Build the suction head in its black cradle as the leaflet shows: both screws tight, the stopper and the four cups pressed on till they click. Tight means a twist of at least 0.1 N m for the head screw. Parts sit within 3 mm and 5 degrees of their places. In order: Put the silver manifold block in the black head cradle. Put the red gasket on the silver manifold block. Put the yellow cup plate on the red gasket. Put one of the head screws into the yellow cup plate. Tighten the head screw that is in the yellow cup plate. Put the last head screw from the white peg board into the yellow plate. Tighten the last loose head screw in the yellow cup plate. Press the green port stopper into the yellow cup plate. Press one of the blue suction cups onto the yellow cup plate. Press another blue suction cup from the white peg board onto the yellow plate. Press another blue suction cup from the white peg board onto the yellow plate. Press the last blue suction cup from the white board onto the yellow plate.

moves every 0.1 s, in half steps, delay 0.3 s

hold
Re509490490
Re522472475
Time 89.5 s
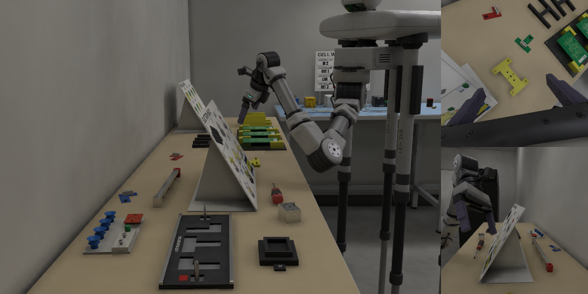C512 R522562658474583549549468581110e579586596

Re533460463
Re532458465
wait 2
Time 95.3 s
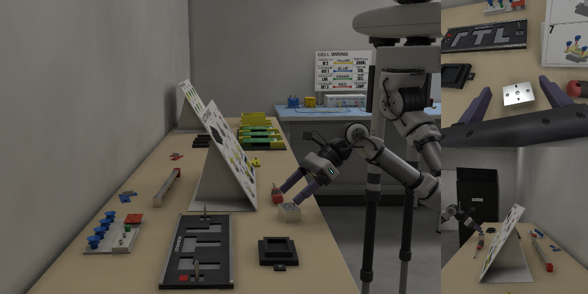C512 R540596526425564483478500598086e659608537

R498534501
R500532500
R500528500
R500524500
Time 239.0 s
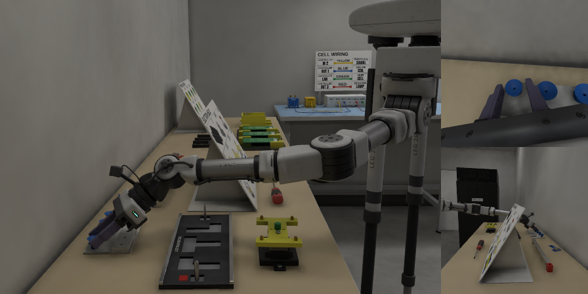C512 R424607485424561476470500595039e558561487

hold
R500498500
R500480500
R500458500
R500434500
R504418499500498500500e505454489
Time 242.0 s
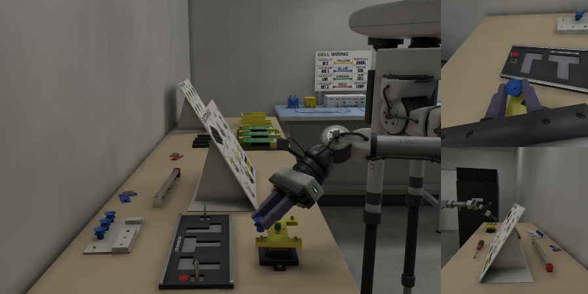C512 R516589461427561467459500591027e647553462

R500502500
R500506500
R500508500
R500510500
R500510500
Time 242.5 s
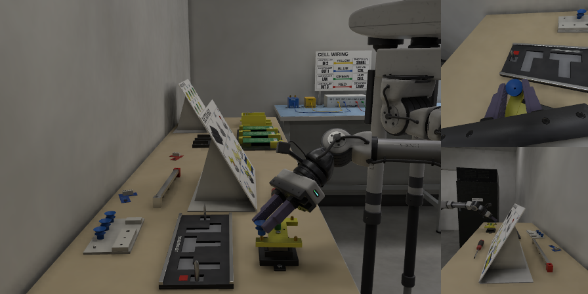C512 R516590461428561467459500591027e647554462

R500510500
R500512500
R500512500
R500514500
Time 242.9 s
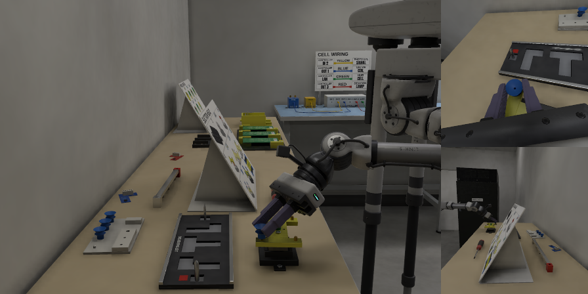C512 R516592461428561467459500591027e647555462

hold
R500502500
hold
R500502500
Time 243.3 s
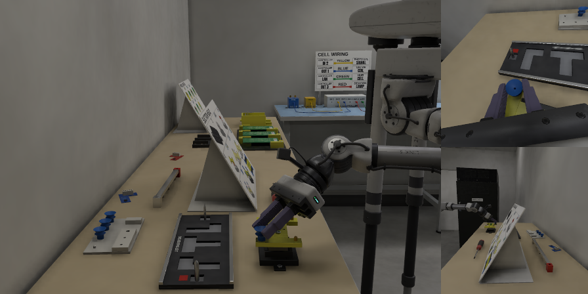C512 R516593461427559467459500591027e648557462

R500502500500500500500
hold
hold
R502502501501500498515
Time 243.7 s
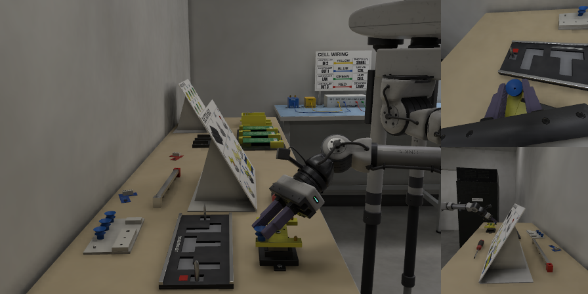C512 R516593461427560467459500591027e647557462

hold
hold
hold
hold
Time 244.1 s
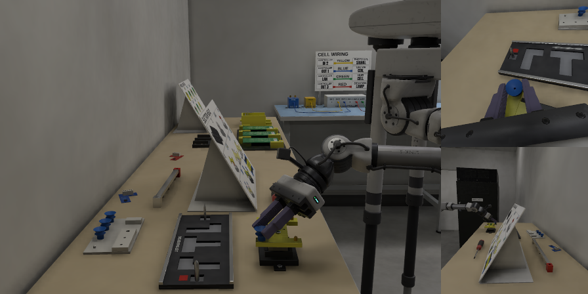C512 R516593461427560467459500591027e648557462

hold
R500484500
R500456500
R495446503
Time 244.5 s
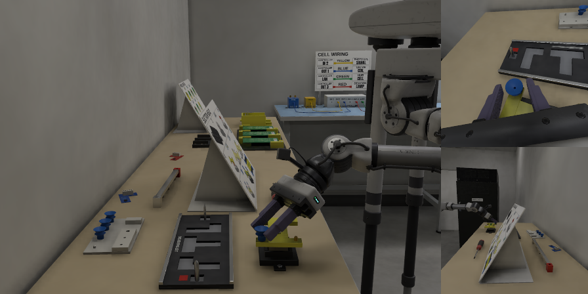C512 R516593461428561467459500591042e648556462

R486458506
R463476513e460478489
R437488524
R418496533500498500500
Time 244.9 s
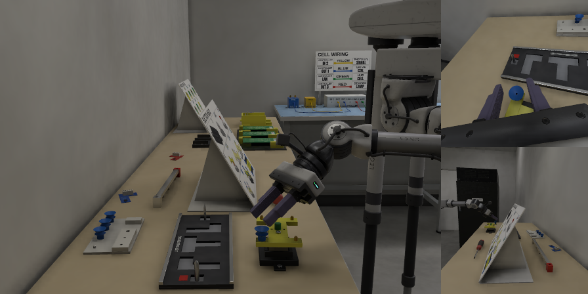C512 R515585461428561467459500591042e647552461

R409498537
R406498538500498500503
R406500540500496500500e389498504
R404500540e391492511
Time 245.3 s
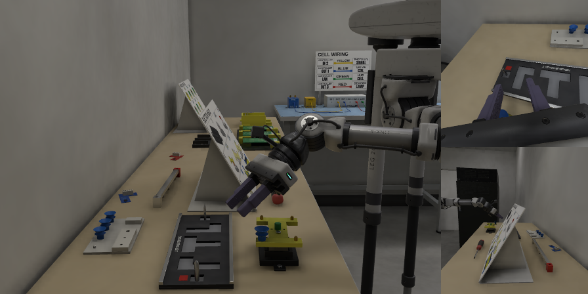C512 R501582467428561467458500591042e632549459

R404500540500498500496
R406500540
R406498538499498502500
R404498538499498502505
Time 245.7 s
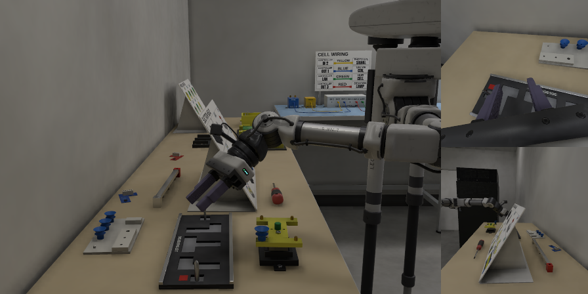C512 R477583476429561465456500590045e602549460

R404498540500498500500
R404498540500498500500
R404498538
R406500538500498500500e414490561
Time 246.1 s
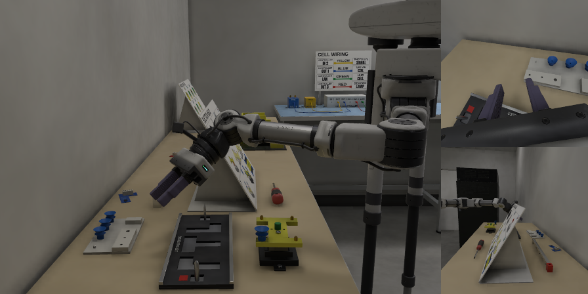C512 R456582485430562464455500589040e580549468

R406502538
R411510536499498502500
R425528529
R449548519500498500500
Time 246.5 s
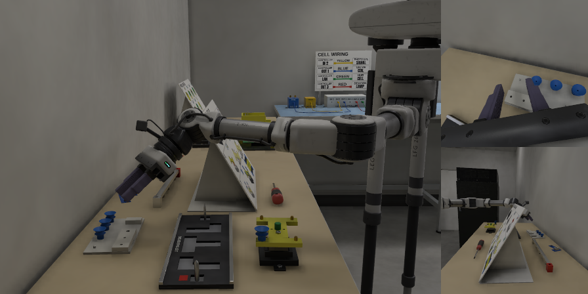C512 R436582493431562463453500588040e561548482

R478564506500498500500
R496566499
R501550498499498502500
R501532498
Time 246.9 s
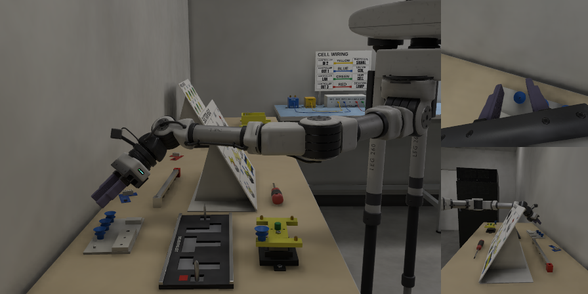C512 R424590498431562462452500588040e552551492

hold
hold
hold
R500516500500500500503
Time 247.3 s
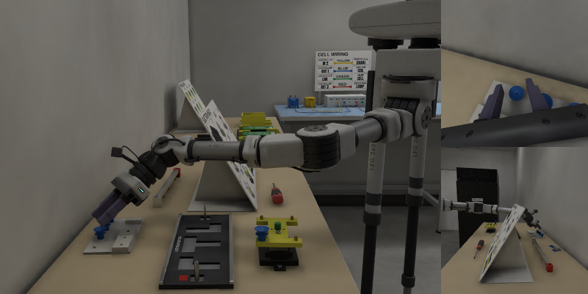C512 R424600497431562461451500587040e551557494

R500532500
R500536500e498508506
R500526500500500500496e501506504
R500516500
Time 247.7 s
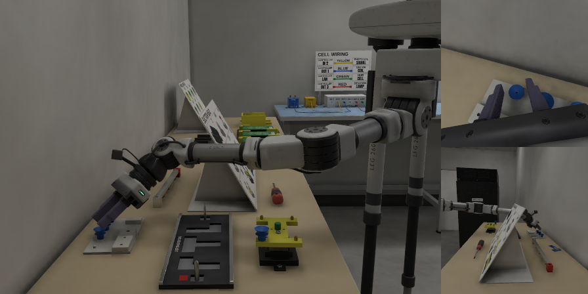C512 R424603498431562461451500587043e551559494

R500508500
R500504500500500500506
R499504502501502498490
R500500500500500500461
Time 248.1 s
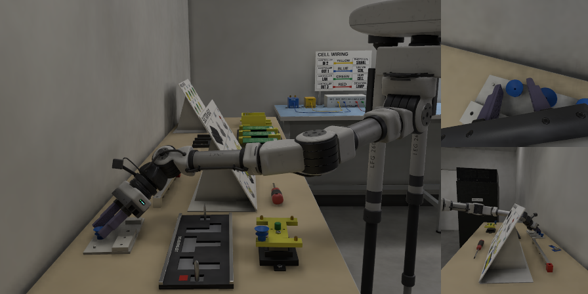C512 R424606497431561461451499587043e551560495

hold
R500500500498500499500
hold
hold
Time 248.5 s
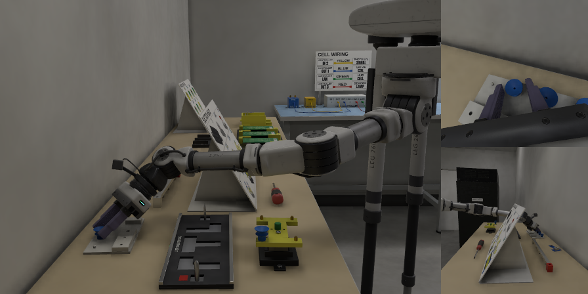C512 R424607497431562462451499587039e551560495

R500496500
R500480500
R500460500
R500436500
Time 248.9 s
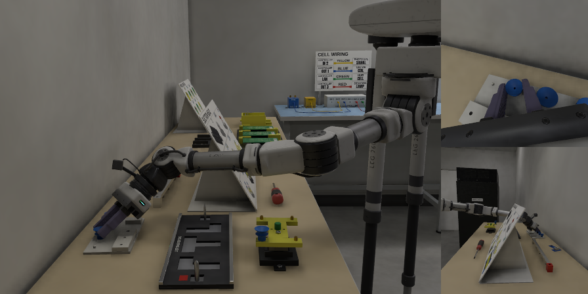C512 R424607497431562461451500587028e551560495

R505420497
R523416492
R546428484
R572454472
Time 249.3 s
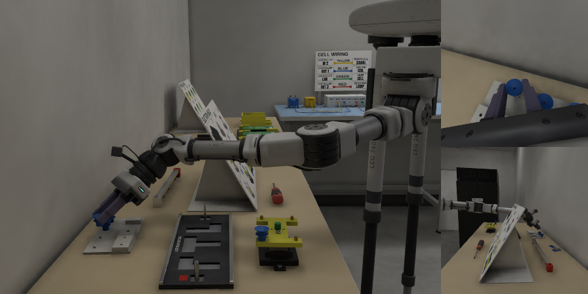C512 R424594497431561461451500587028e551553493

R588480466
R597496465e584494428
R599502463e582492436
R599504463
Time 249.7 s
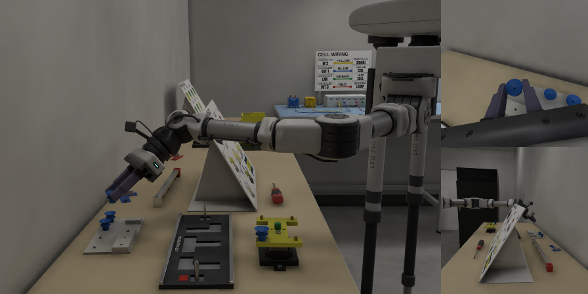C512 R439583492431561461451500587028e563549480

R598506463
R598500463
R599502465501498498500
R599504463
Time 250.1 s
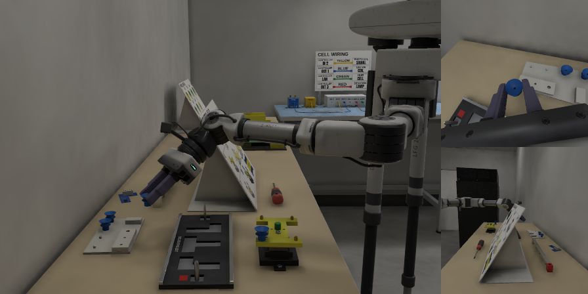C512 R458583486431561461451500587028e577548470

R599504463
R599502463e606498477
R599502465e608496484
R599502465e608500493
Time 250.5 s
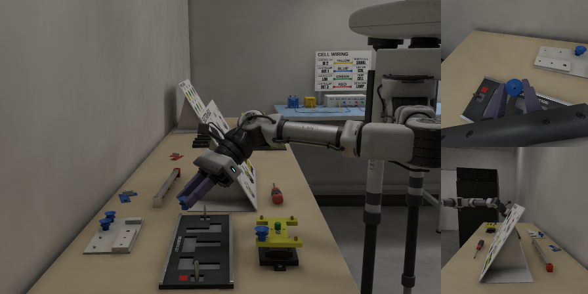C512 R482583477432562461451500587028e604549460

R598504463e615502499
R598504463e614498507
R597502465
R595502466
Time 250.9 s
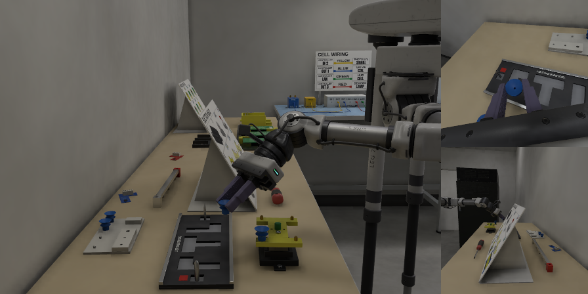C512 R503583469432562461451500587028e628548458

R590504467
R576512473e589504531
R558520479500498500500e567506527
R535528487e541510518
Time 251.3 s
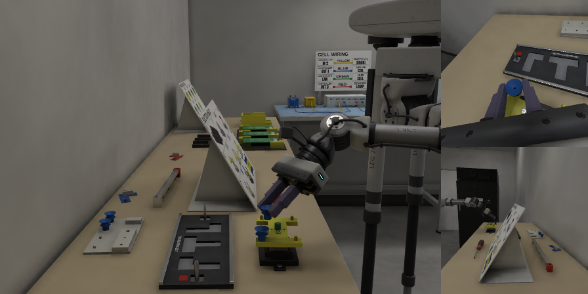C512 R524583462432562461451500587028e652549463

R514532494
R502520499
R501506498
hold
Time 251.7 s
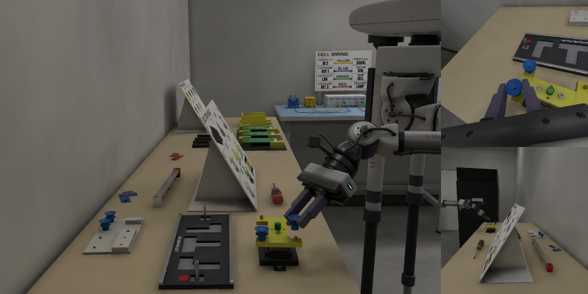C512 R533588459432561460450500586028e662550467

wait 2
R501504502
R503508503
R501510502
R500510500
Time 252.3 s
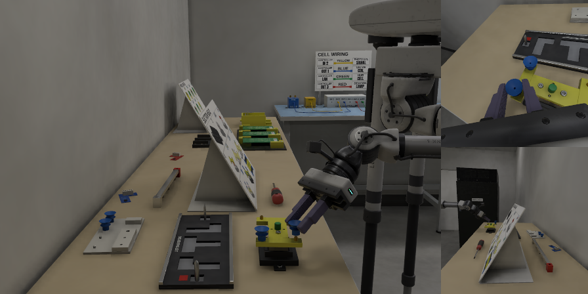C512 R533590459432562460450500586028e662552467

R500510500
R500512500
R500512500
R500510500
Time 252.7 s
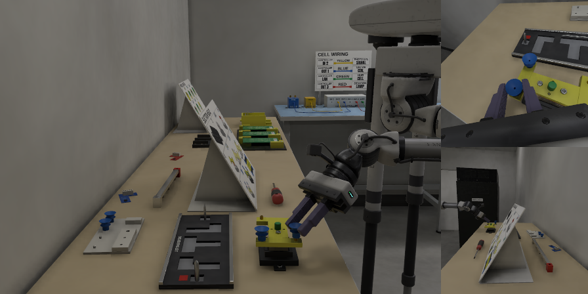C512 R533592459432561460450500586028e663554468

hold
R500510500
R500502500
hold
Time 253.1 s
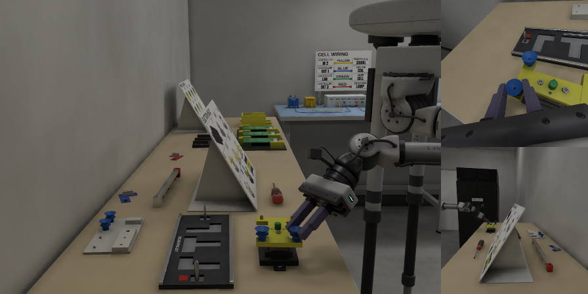C512 R533593459431561460450500586028e663556468

hold
hold
hold
hold
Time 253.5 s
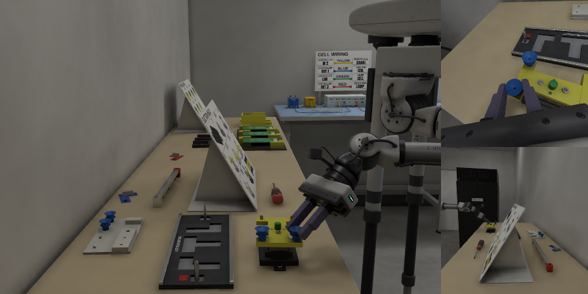C512 R533593459432561461450499586028e663555468

R500502500501500498514
hold
hold
hold
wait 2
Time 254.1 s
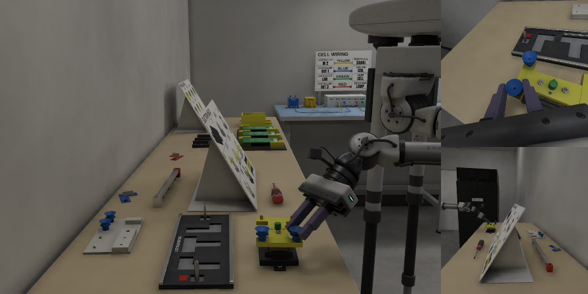C512 R533593459432562461450499586042e663555468

R500484500
R500456500
R495446505
R483458510500502500500
R462474518500504500500e455480481
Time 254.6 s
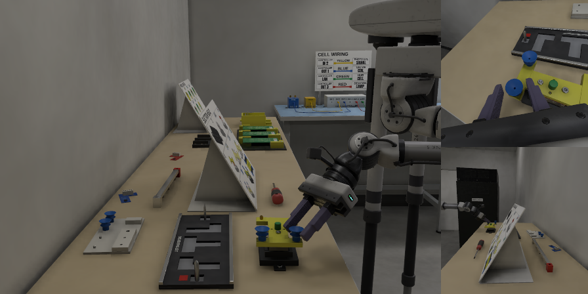C512 R533591459432562461450499586042e662552468

R433488531500506500500e425486471
R412496540499508502500
R402500546500508500500
R401500549500508500500
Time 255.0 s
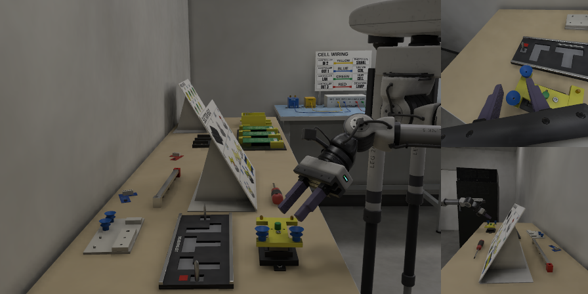C512 R527583462431562462451500587042e653548463

R401500549500508500500e385498487
R400500547500508500500e385496495
R400500547499508502500e387498504
R401498549499508502500
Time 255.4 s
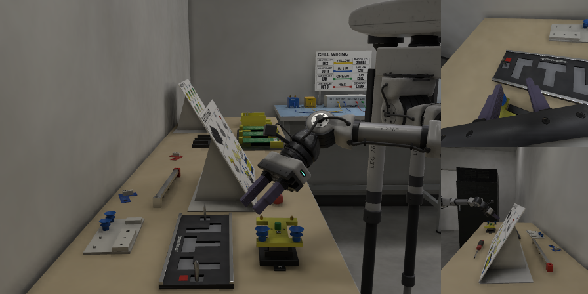C512 R506583472429562466457500590042e629548458

R401498549500508500500
R401500549500508500500
R400500547500508500500
R400500547499508502500
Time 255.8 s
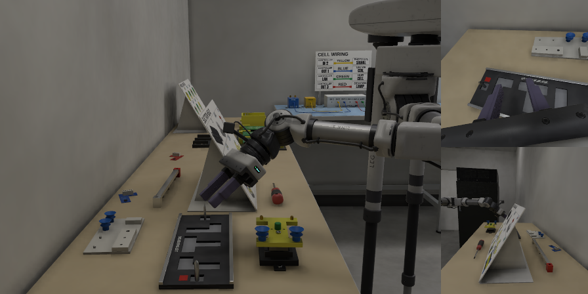C512 R484582482428562470462500593042e605548460

R402500547499508502500e408496539
R402500547500508500500e411490544
R402498547500508500500e414492549
R400498547500508500500
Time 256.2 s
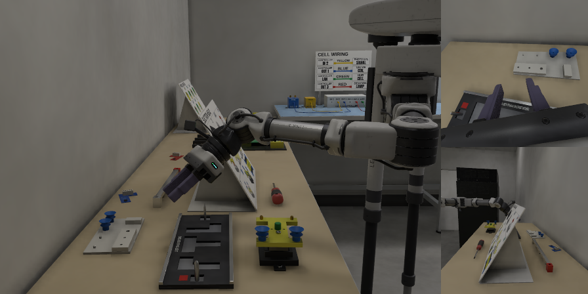C512 R462583493426562475468500595042e583548467

R400498547499508502500
R407508545499508502500
R417524539500508500500
R438544528502508501500
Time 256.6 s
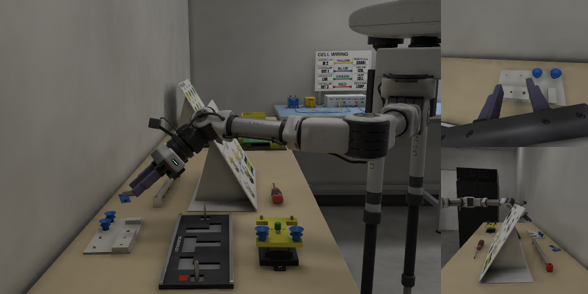C512 R440582503425563479473500596042e564547479

R470566512501508502500
R494570500499506502500
R501556496
R501534498500502500500
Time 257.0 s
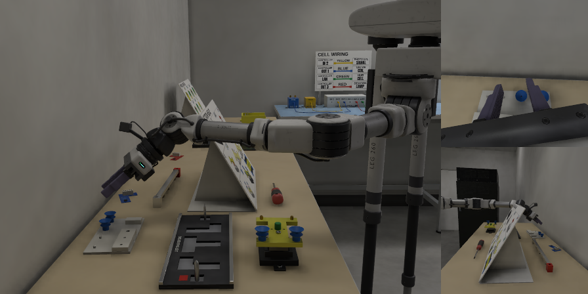C512 R424589511424563484479499598042e554552490

hold
hold
hold
hold
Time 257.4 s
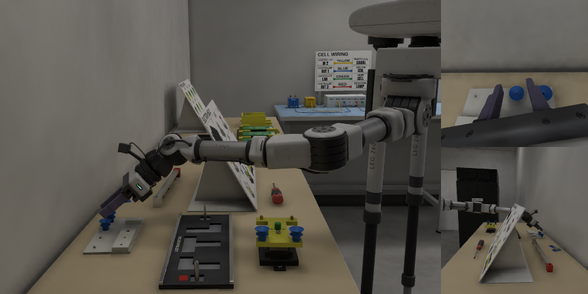C512 R424599511423562485481500598042e554557490

R500516500500500500497
R500530500
R500534500500500500507
R500528500
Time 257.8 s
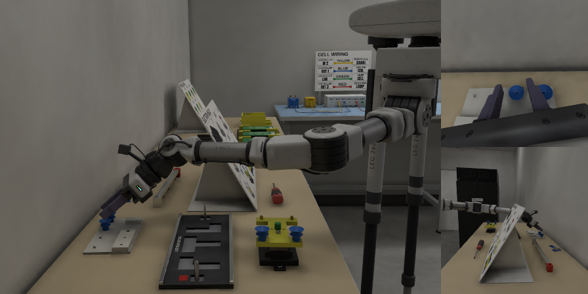C512 R424601511423562486481500598042e554557490

R500516500
R500506500
hold
R500500500500500500461
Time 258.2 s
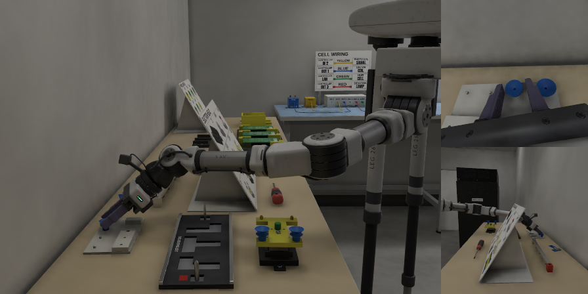C512 R424607511423562486481500598039e554560490

hold
R500500500
hold
hold
hold
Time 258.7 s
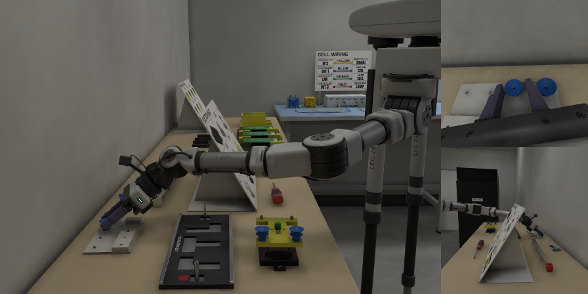C512 R424607511423562486481500598029e554561490

R500498500
R500480500e501484498
R500456500e499470496
R500432500500502500500e500458492
R504418499
R527416493500504500500
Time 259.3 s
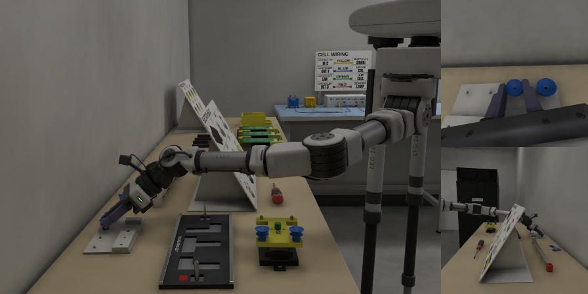C512 R424605511423562486481500598028e554560490

R553428488500506500500
R580456481500506500500
R596484477500506500500
R603498474500506500500
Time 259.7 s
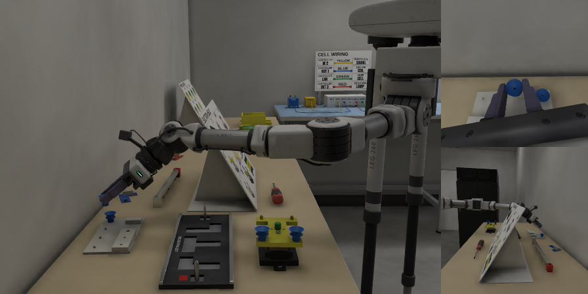C512 R428587510423562487484500599028e560549483

R604502475
R606502476501504498500
R607502474501506498500e603496452
R605504473501506498500e605496459
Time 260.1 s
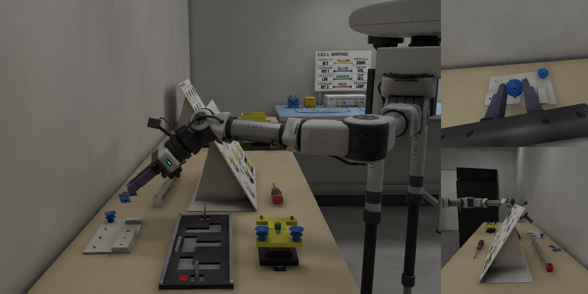C512 R449583505422562490488500599028e578548469

R604504475500506500500e605498467
R606506476500506500500
R606504476501506498500
R604500475501506498500
